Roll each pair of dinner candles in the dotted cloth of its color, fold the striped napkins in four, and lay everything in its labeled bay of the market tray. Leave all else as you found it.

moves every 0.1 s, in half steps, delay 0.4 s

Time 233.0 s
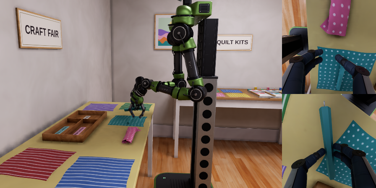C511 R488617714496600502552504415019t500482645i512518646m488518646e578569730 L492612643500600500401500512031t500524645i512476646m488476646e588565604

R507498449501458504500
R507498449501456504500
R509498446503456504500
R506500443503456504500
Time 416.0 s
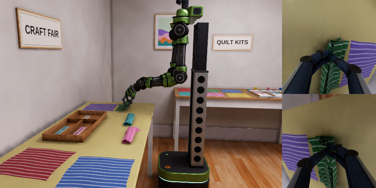C511 R471621808464593503593536492000t500491646i512506647m488506647e582554839 L467621757464593502407464504000t500509645i512495646m488493647e582554730

R512506500 L514506498
hold
hold
hold
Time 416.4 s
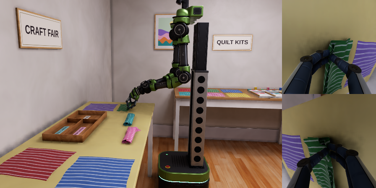C511 R477626807458591503590542492000t500491646i512506647m488506647e589554842 L474625756458591503409458505000t500509645i512495646m488493647e590554728

hold
R504496501t500516492i500488494m500488494 L502498500t500485493i500511495m500512495
Rt500502497i500501498m500501498 L502496500t500496497i500500498m500501498
Rt500482500i500521500m500520500 Lt500513500i500484500m500486500
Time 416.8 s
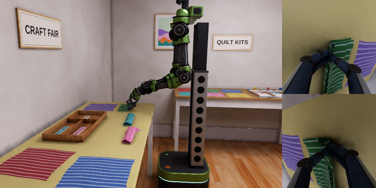C511 R478626807458591503590542492000t500491646i512506647m488506647e589554843 L474626756458591503409458505000t500509645i512495646m488493647e591554727

Rt500472500i500527500m500526500 Lt500522500i500477500m500478500
R504496499t500470501i500527501m500527501 L504498499t500523501i500476501m500478500
R506494499t500482500i500518500m500519500 L506496499t500514500i500485500m500487500
R510492499m500510500 L510492501t500505500
R514488498t500498500 L514488500i500498500
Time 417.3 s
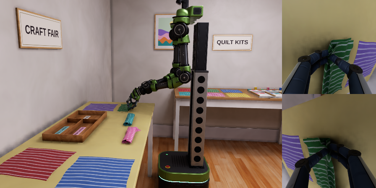C511 R478626807458591503590542492013t500484645i512514646m488515646e590554843 L475626756458591503409458505008t500513644i512489646m488487646e591554727

R516486500 L518486499
R518486499 L518486499
R518486499 L518484499
R518486499 L518486499
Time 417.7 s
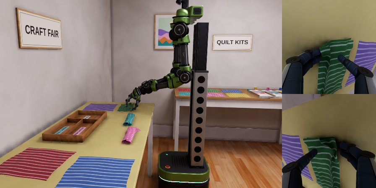C511 R479625807458591503590542492059t500461645i512537646m488537647e590554843 L475625756458591503409458505044t500531645i512470646m488470646e592553727

R516484498 L518484499
R514484498 L516484500
R514482498 L512482500
R512482500 L510482501
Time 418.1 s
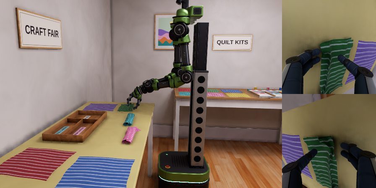C511 R482623807458591503590542492060t500461645i512537646m488538647e593554845 L478622756458591503409458505044t500531645i512470646m488470646e595553726

R510480501 L510480501
R508478501 L508478499
R506478499 L508478499
R506478499 L506478499
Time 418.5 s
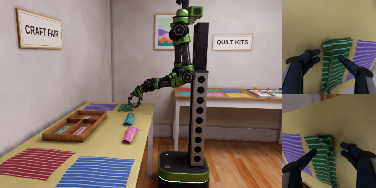C511 R485620807458591503590542492060t500461645i512537646m488538647e596554847 L481619756458591503409458505044t500531645i512470646m488470646e598552724

R506482499 L506482501
R506482499 L504482499
R504488499 L504488499
R502490500 L504490499
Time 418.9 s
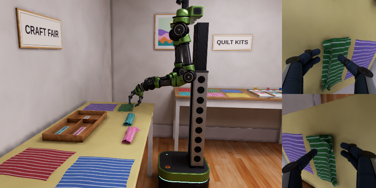C511 R485616807458591503590542492060t500461645i512537646m488538647e597554847 L482616756458591503409458505044t500531645i512470646m488470646e599552724

hold
hold
hold
R499496510 L499500504502492498500t500501500i500499500m500499500
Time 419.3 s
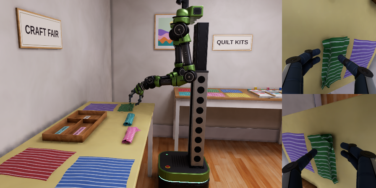C511 R486614807458591503590542492060t500461645i512537646m488538647e598554848 L482614756458591503409458505044t500531645i512470646m488470646e600552723

R499494520500502498500 L495500507503484495500
R495492537497504496500 L490500512507474491500
R493490548497508494500 L486498514510466488500
R492488554497508492500 L482498517512460488500
R490486556497508492500 L484500518512458486500
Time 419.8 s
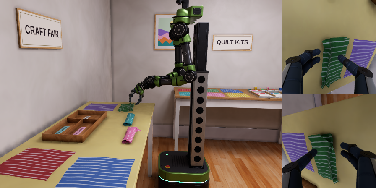C511 R486613807458591503590542492060t500461645i512537646m488538647e598554848 L482613756459591502409459502045t500532645i512470646m488470646e599552723

R490486556497508492500 L484500516510458486500
R492486556497508492500 L484500516512460484500
R492488556497508492500 L484500516512460484500
R492486556497508494500 L484500518512460484500
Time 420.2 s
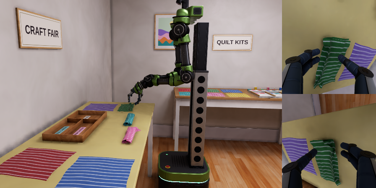C511 R485612814461592503591539489060t500461645i512537646m488538647e599553847 L480614758464593500408464485046t500532645i512469646m488469646e594553725

R490488556497508494500 L485500520512458486500
R492488556499508494500 L485502520510458486500
R490486556499508492500 L485504520510458486500
R492486554497508492500 L485504522508458487500
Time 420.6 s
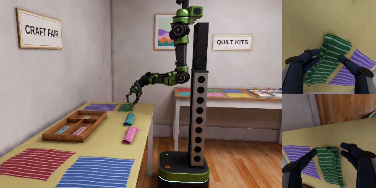C511 R483610825466594502593534483060t500461645i512537646m488538647e600553845 L477614761473596499413476457046t500532645i512469646m488469646e582554730

R491488550497508492500 L486504526506458489500
R494490545497508494500 L484506531505456489500
R497492533 L485508533503456490500
R497494523500504498500 L485510533503456490500
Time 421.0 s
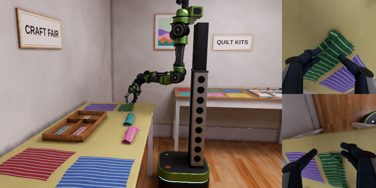C511 R481608835470595502593529478060t500461645i512537646m488538647e599554843 L474615765482598500425486435046t500532645i512469646m488469646e572554736

L486510532503456492500
L486510532503456492500
R502498500 L486512532503456492500
L486512530505456489500
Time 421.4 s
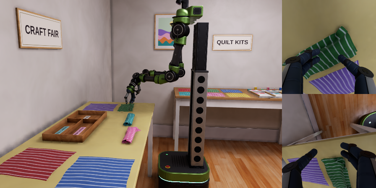C511 R480606842474596502593526474060t500461645i512537646m488538647e597554842 L471616770488599499444492417046t500532645i512469646m488469646e560552743

R502498500 L488516528505456489500
L489520524503458492500
L491532522501468494500
L493542519501478496500
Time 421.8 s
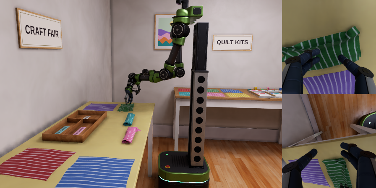C511 R479606843474597502593526473060t500461645i512537646m488538647e597554842 L469618775493600498465496406046t500532645i512469646m488469646e552549748

L496542515
L499534508
hold
L502508500
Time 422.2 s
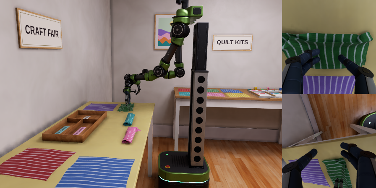C511 R479606843474597502593526473060t500461645i512537646m488538647e597554842 L467622780499600499489499401046t500532645i512469646m488469646e541543755

hold
hold
hold
Lm500499501
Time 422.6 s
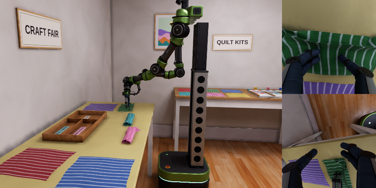C511 R479606843474597502593526473060t500461645i512537646m488538647e597554842 L466629782500600499494499400046t500532645i512469646m488470646e536539758

hold
Lt500496500i500504500m500504500
Lm500505500
Lt500496500i500504500
Lt500496500i500504500m500505500
Lt500496500i500504500m500504500
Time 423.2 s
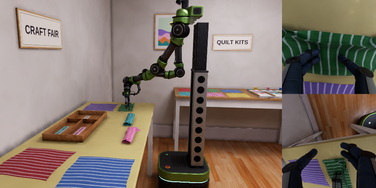C511 R479606843474597502593526473060t500461645i512537646m488538647e597554842 L466629782500600500494500400045t500532645i512470646m488470646e536539758

Lt500496500i500504500m500504500
Lt500496500i500504500m500504500
Lt500496500i500504500m500504500
Lt500496500i500504500m500504500
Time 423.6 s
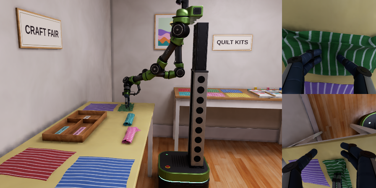C511 R479606843474597502593526473060t500461645i512537646m488538647e597554842 L466629782500600500494500400036t500527645i512474646m488475646e535539758

Lt500496500i500504500m500504500
Lt500496500i500504500m500504500
Lt500496501i500504501m500504501
Lt500496501i500504501m500504501
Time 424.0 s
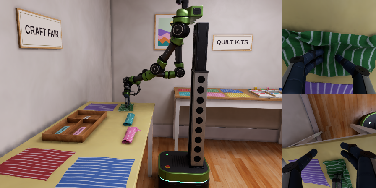C511 R479606843474597502593526473060t500461645i512537646m488538647e597554842 L466629782500600500494500400028t500523645i512478646m488479646e535539758

Lt500496500i500504500m500504500
Lt500494500i500505500m500505500
Lt500494500i500505500m500506500
Lt500495500i500505500
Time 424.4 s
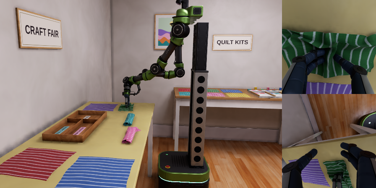C511 R479606843474597502593526473060t500461645i512537646m488538647e597554842 L466629782500600500494500400020t500519645i512482646m488483647e535539758

Lt500494500i500505500m500505500
Lt500494500i500505500m500506500
Lt500494500i500505500m500506500
Lt500494500i500506500m500506500
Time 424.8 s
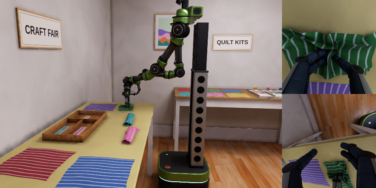C511 R479606843474597502593526473060t500461645i512537646m488538647e597554842 L466629782500600499494499400008t500513646i512488647m488489647e535539758

Li500506499m500507499
Lt500498499i500507499m500503499
Li500508499
Lt500495498i500503499m500505498
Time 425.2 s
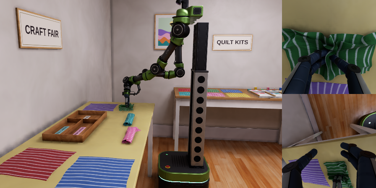C511 R479606843474597502593526473060t500461645i512537646m488538647e597554842 L466628782500600500494500400001t500509646i512491647m488492648e535539758

Lt500489495i500507496m500509496
Lt500483492i500511494m500514494
L503504495t500480490i500514493m500516493
hold
Lm500515493
hold
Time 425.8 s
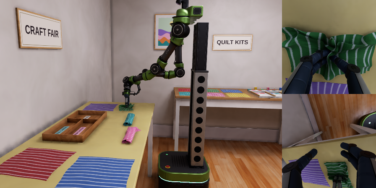C511 R479606843474597502593526473060t500461645i512537646m488538647e597554842 L466628782500600500494500400000t500507646i512494647m488494647e535539758

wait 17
L503494495
L503484495
L501470494
L499458494
L499450492
L499450492
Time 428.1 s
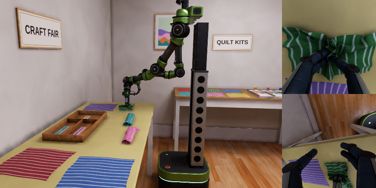C511 R479606843474597502593526473060t500461645i512537646m488538647e597554842 L466628782500600500494500400000t500507646i512494647m488494647e536540758

L498450488
L496450486
L495452482
L493452479
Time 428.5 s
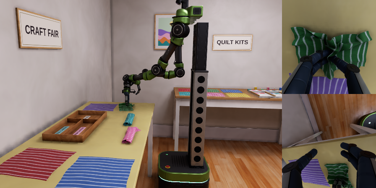C511 R479606843474597502593526473060t500461645i512537646m488538647e597554842 L466622781500600500493500400000t500506646i512494647m488494647e538541756

L492454475
L492456473
L494458473
L492458473
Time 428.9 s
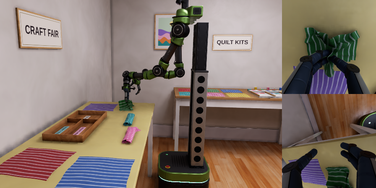C511 R479606843474597502593526473060t500461645i512537646m488538647e597554842 L465613779500600500493500400000t500506646i512494647m488494647e540543754

L492462473
L493466477
L495474482
L498482488
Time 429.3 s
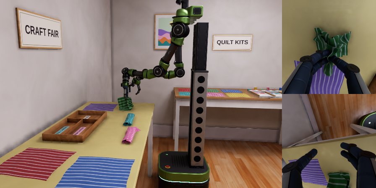C511 R479606843474597502593526473060t500461645i512537646m488538647e597554842 L463606775500600500493500400000t500506646i512494647m488494647e541544752

L501490492
hold
hold
hold
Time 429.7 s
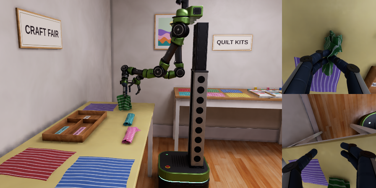C511 R479606843474597502593526473060t500461645i512537646m488538647e597554842 L462600771500600500493500400000t500506646i512494647m488494647e541544750

hold
hold
hold
hold
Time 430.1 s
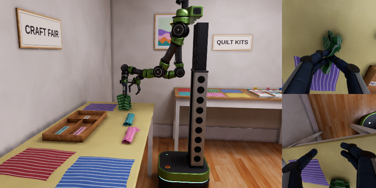C511 R479606843474597502593526473060t500461645i512537646m488538647e597554842 L462599770500600499493499400000t500506646i512494647m488494647e541544750

L502498500
hold
hold
hold
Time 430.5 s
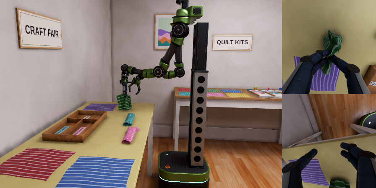C511 R479606843474597502593526473060t500461645i512537646m488538647e597554842 L462599770500600499493499400000t500506646i512494647m488494647e541544750

hold
L501500490
L499502478
L497504462
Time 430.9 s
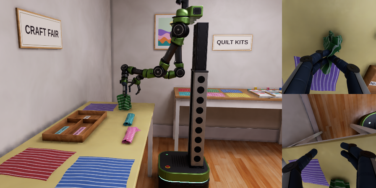C511 R479606843474597502593526473060t500461645i512537646m488538647e597554842 L462599770500600499493499400000t500506646i512494647m488494647e541544750

L495506452
L494508444
L494512442
L494514442502500500500
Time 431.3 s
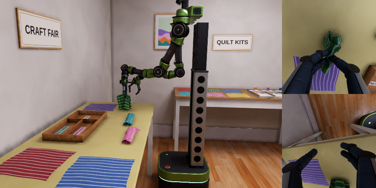C511 R479606843474597502593526473060t500461645i512537646m488538647e597554842 L461599769500600499493499400000t500506646i512494647m488494647e541544750

L494518444506500499500
L494520446512500500500
L496524446516500500500
L498526448516500500500
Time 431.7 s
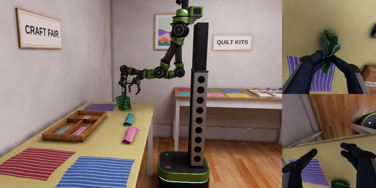C511 R479606843474597502593526473060t500461645i512537646m488538647e597554842 L460601760500600500493500400000t500506646i512494647m488494647e542546746

L498530448516500500500
L497530450516500500500
L497530450518500499500
L497530450518500499500
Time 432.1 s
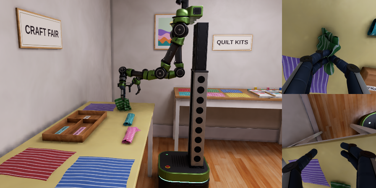C511 R479606843474597502593526473060t500461645i512537646m488538647e597554842 L459605750501600507493507400000t500506646i512494647m488494647e543547740

L499532450520500499500
L499532450520500499500
L498530448520500499500
L498530448520498499500
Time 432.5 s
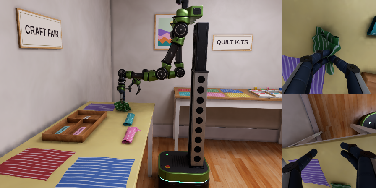C511 R479606843474597502593526473060t500461645i512537646m488538647e597554842 L458610742501599516493516401000t500506646i512494647m488494647e544547737

L498528448520498499500
L498528448520500499500
L498526448520500501500
L498524446518500499500
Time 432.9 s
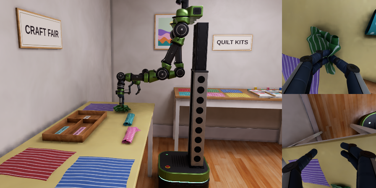C511 R479606843474597502593526473060t500461645i512537646m488538647e597554842 L457616734502596528494528404000t500506646i512494647m488494647e543547733

L500522445516500500500
L499516450512500500500
L500514456510500501500
L499508468
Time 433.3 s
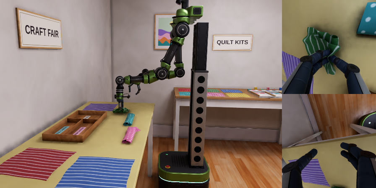C511 R479606843474597502593526473060t500461645i512537646m488538647e597554842 L457621724503591541494541409000t500506646i512494647m488494647e540546726

L501504478504500499500
L500502488
hold
hold
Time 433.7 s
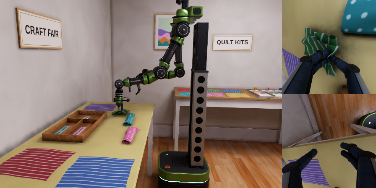C511 R479606843474597502593526473060t500461645i512537646m488538647e597554842 L456625715503587548494548413000t500507646i512494647m488494647e537544722

hold
hold
L502496500t500492495i500504497m500506496
Lt500510499i500488499m500489499
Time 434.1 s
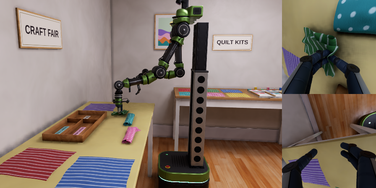C511 R479606843474597502593526473060t500461645i512537646m488538647e597554842 L456625713503587550495550413000t500507646i512494647m488494647e536543721

Lt500523500i500477500m500478500
L502496498t500526501i500475501m500475501
L501492496t500518501i500483501m500483501
L503488490t500507500i500493500
L502484484
L501482482
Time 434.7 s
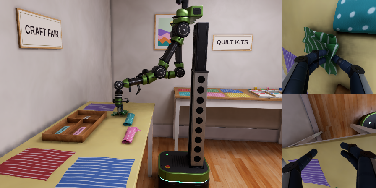C511 R479606843474597502593526473060t500461645i512537646m488538647e597554842 L456625713503587549495550413021t500520645i512481646m488482647e536543721

L499480480
L501478482m500500499
L502478484
L500476488
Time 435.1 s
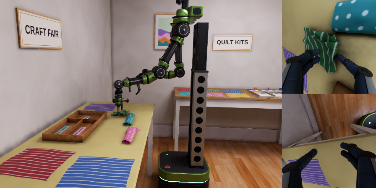C511 R479606843474597502593526473060t500461645i512537646m488538647e597554842 L456623710503587549494549413044t500531646i512470647m488470647e536543720

L501474490
L501472492
L501472494
L504472497
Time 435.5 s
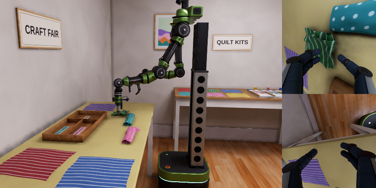C511 R479606843474597502593526473060t500461645i512537646m488538647e597554842 L456620707503587549495549413044t500531646i512470647m488470646e536543719

L502472498
L502474500
L502476500
L502482500
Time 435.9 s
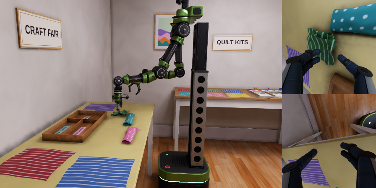C511 R479606843474597502593526473060t500461645i512537646m488538647e597554842 L456615706503587549495549413044t500531646i512470647m488470646e537543719

L502488500
L502494500
L502496500
hold
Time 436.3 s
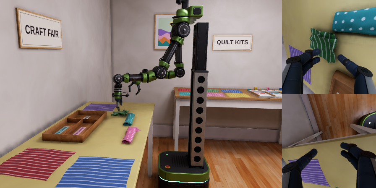C511 R479606843474597502593526473060t500461645i512537646m488538647e597554842 L456611706503587549495549413044t500531646i512470647m488470646e537543719

hold
R497500496500498498500t500505500i500495500m500495500 L499498510498508502500t500501500i500499500m500499500
R490500489 L497498521497516505500
R481502481499496496500t500505500i500495500m500495500 L493500535493526509500
R476504475499496494500t500501500i500499500m500499500 L488500546492534511500
